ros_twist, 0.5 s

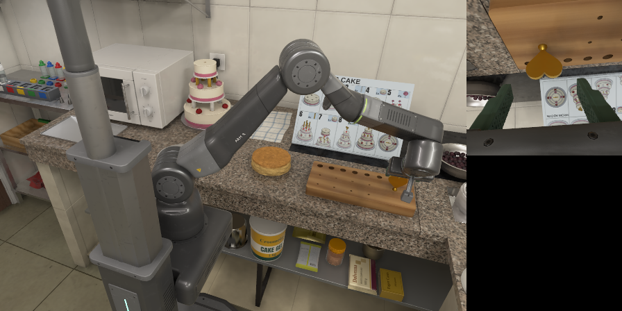R 386 -601 129, 71 0 -70, -1 100 0, 74. Base. Camera -577 -417 743, 78 30 -54, 35 -94 -1

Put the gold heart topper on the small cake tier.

twist: {linear: {x: 0.045, y: 0.001, z: -0.013}, angular: {x: 0.00, y: 0.00, z: 0.00}}
gripper: {position: 0.074}
cmd_vel: {linear: {x: 0.000, y: 0.000}, angular: {z: 0.000}}
